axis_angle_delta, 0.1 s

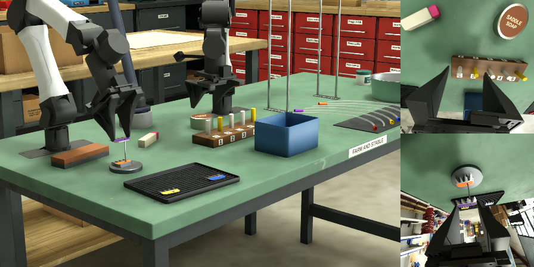R 323 -278 84, 59 3 -81, -4 100 0, 41. L 267 39 108, -4 1 -100, 2 100 1, 75. Camera 1604 -1136 490, -73 63 -26, 66 75 -1

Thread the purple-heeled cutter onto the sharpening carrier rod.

right position: 0.1 0.1 -0.5; rotation: 0.46 -0.89 -0.02 0.4; gripper: 3.6
left position: 0.0 0.0 0.0
